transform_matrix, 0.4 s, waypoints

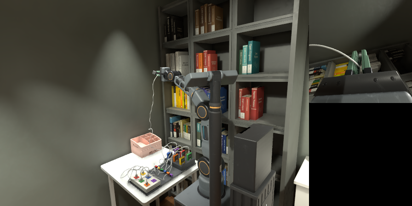R 540 -88 741, 98 -18 12, -12 2 99, 10. Base. Camera -434 832 762, 74 -65 -18, -67 -74 -6
matrix: 0.183 -0.122 0.976 0.540 0.983 0.021 -0.181 -0.088 0.001 0.992 0.124 0.741; gripper: 0.010
base: 0.000 0.000 0.000

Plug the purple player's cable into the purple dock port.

matrix: 0.184 -0.116 0.976 0.540 0.983 0.028 -0.182 -0.088 -0.006 0.993 0.119 0.740; gripper: 0.001
base: -0.001 0.000 0.000
